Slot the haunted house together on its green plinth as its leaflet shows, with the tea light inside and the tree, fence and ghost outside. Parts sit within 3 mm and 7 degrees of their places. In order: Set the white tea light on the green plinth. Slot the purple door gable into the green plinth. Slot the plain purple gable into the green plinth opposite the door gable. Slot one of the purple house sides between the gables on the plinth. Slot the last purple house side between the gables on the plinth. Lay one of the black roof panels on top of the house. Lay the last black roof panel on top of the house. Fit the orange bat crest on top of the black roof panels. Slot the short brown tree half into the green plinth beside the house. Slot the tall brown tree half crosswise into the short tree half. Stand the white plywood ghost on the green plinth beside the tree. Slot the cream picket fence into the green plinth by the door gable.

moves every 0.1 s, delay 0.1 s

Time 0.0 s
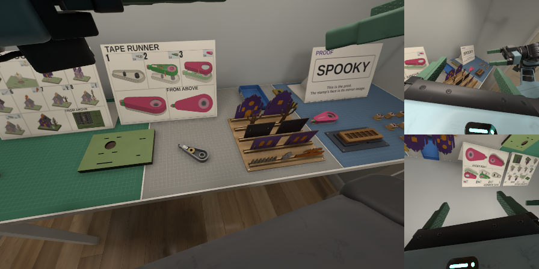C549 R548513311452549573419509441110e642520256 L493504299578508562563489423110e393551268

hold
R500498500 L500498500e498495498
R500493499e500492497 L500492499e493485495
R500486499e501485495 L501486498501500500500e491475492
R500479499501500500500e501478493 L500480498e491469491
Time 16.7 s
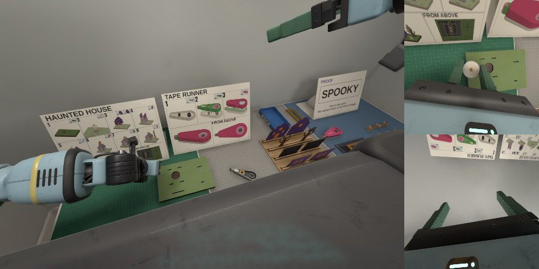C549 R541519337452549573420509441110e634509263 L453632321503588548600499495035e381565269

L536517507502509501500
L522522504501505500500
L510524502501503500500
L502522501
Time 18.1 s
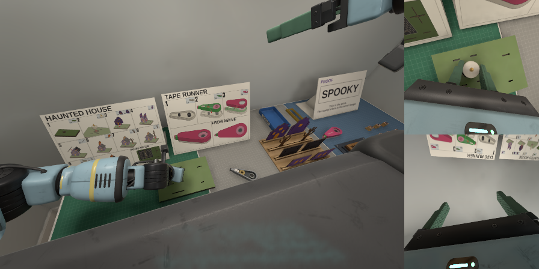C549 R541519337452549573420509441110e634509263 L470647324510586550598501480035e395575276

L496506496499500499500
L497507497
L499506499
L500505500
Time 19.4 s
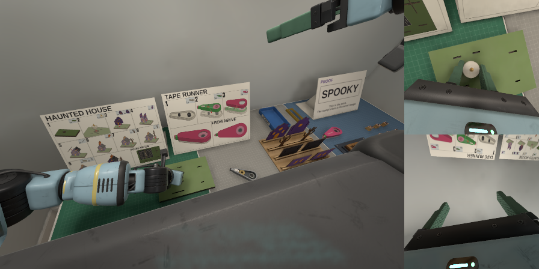C549 R541519337452549573420509441110e634509263 L469652323510587549598500480035e394578275

R507506499498499491495 L500500500
R511503499497499487500 L499490500
R514500498496499483485 L499478500499499499500
R516497497496498481500 L499470500499496498500
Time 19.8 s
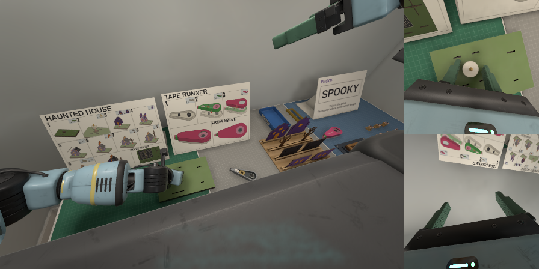C550 R545520336460558571422519440098e633506262 L469649323510587549598500480050e394577275

R517495497496497482489 L499470499499492496500
R518495497496497482500 L499477499499487493500
R518495497496497482489 L498486499498485491503
R519494496495497481500 L497492499498484491500
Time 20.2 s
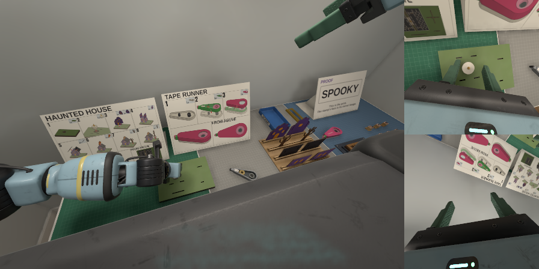C549 R552519335475572565433536435077e629499259 L468638323510587549600492495050e391573275

R519493496495496483500 L498494499498485491500
R512496497497497490500 L499496499499490494500
hold
R501500501500501499500
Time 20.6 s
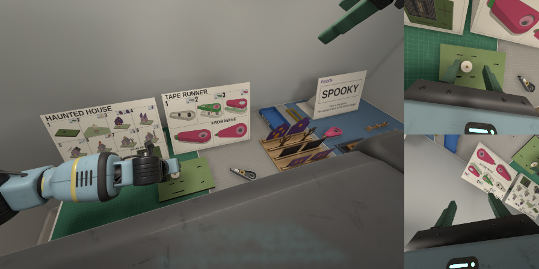C549 R558517334487579560444544430073e626495258 L467636322510587549597481513053e390575273

hold
hold
hold
hold
R511497497499497493486 L499498500499494496503
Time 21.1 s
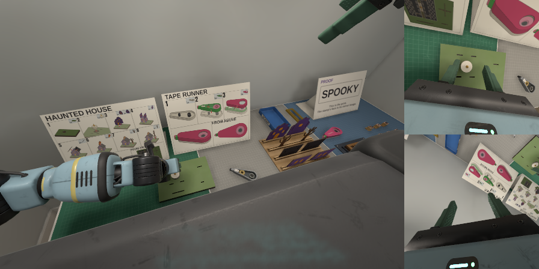C549 R559516334488579561443545431073e626494258 L467636322510587549597481513053e390575273

R521493494497494485470 L498496499498487492507
R526490493496493483500 L497496498498484491500
R528489493496492483470 L498497498498483491503
R531488493497490484500 L498497499498483491500
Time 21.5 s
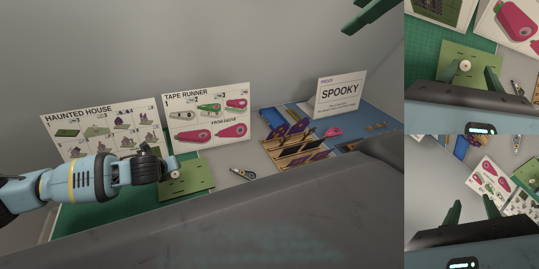C549 R568513332499582557460552424036e626494256 L466634322510587549591472531063e389578270

R534487493498488485500 L498497499498484490503
R536487496499487486500 L497497499498484490500
R536487501498486488500 L497498498498484491504
R534493511495485491500 L498498499498484491500
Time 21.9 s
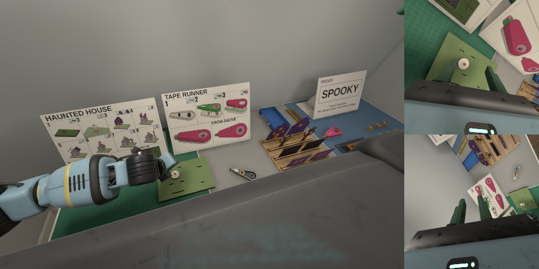C549 R582508329507583555486556418027e630500255 L465633321511587549575461553070e388582267

R530502523492485493500 L498498499498484491503
R523512534489487495500 L498498499499484490500
R516519540486489497500 L497498499499484490503
R509526542485491498500 L497499499498484490500
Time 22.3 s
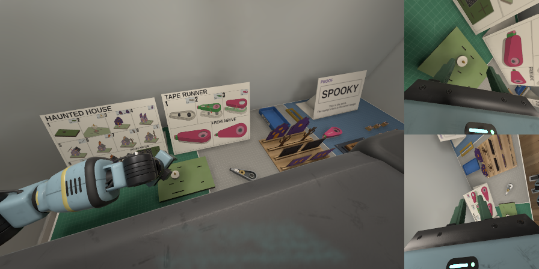C549 R594510340504590544509544410027e629500264 L464632321511586549553453570076e387586263

R505531541485492499500 L497498499498484490504e499505495
R504537536487494500500 L498498499498485490500
R503543532489495500500 L498498499498485490503
R502547527490496500500 L498499498498484490500
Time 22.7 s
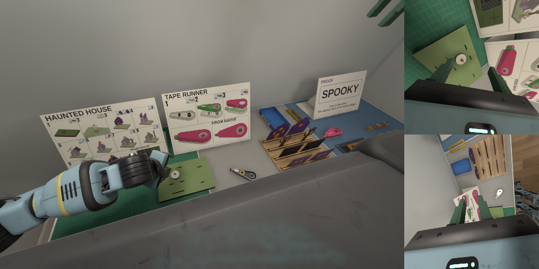C550 R597522355501597525519525405027e624497275 L464631320512586550531449581080e387588261

R501549522492497500500 L497499498498484491503
R500551518494498500500 L497499498498485490500
R500553515495498500500 L498499499498485490504
R500553513496498500500 L498500498498485490500
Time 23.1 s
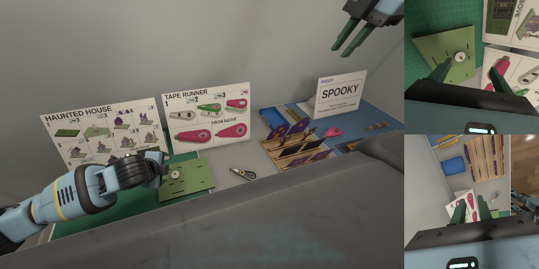C549 R597547367500599511524511404027e620503289 L462631319514586550499450586090e387593257

R500553511496498501500 L498499498498485490503
R500554509497499501500 L497499499498485489500
R500555508498499500500 L497499499498485489503
R500555506498499500500 L497499498498485489500
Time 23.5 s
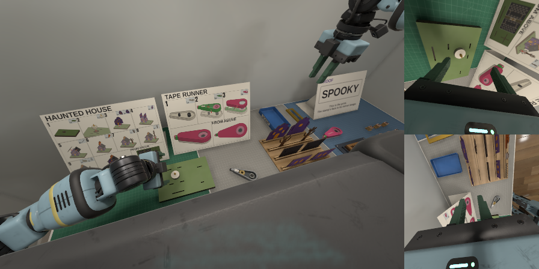C549 R597571371499600505527505404027e619510296 L461630319515585551471455584096e387597252

R500554505 L497499498498485489503
R500554504 L498500498498485489500
R499554504500500500500 L498500498498485489504
R499551503499500500500 L498499498498485489500
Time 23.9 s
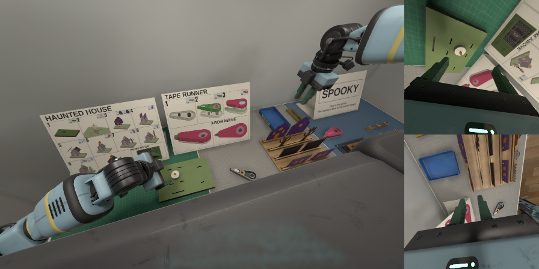C549 R597595374499600503527503404027e617517302 L460630318518584552445465576104e388601248

R500545502 L497499499497486489503
R500535502 L497500499497486489500
R500525501 L497500498497485489503
R499514500 L497499497498486488500
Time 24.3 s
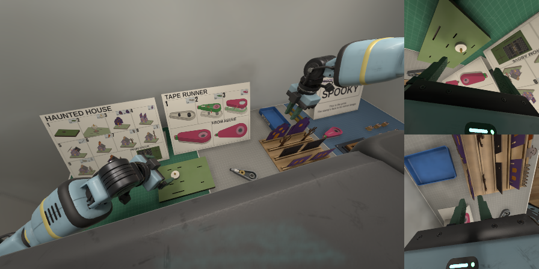C550 R597613375500600502527502404027e615523307 L459630317520583552425479562109e389604243

R500507500 L497499498498486488500
R500502500 L497500498497486488500
L498500498497486488500
L497499498497486488500e500505489
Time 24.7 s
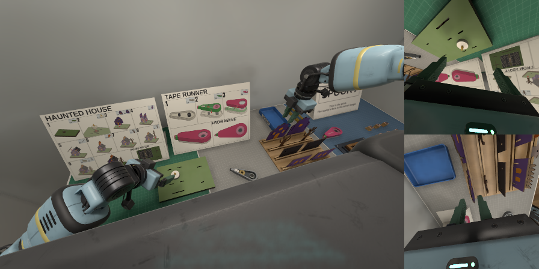C549 R597616375499600503527503404027e614524308 L458629316524581554411496545109e390607237

R500500500 L497499498497487488500
L497499497497487488500
L497499497497487487500
L497499497497487487500
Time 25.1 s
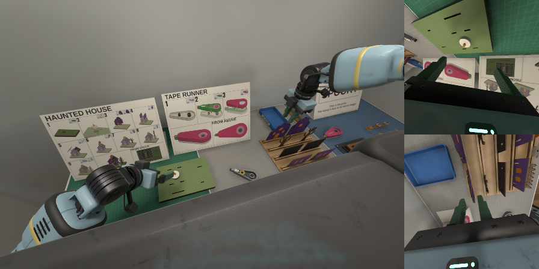C549 R597616375499600503527503404027e614524308 L457629315527579555405513528109e390609233

L497500497496487487500
L497500498496487487500
L497499498496487487500
L497499497496488487500
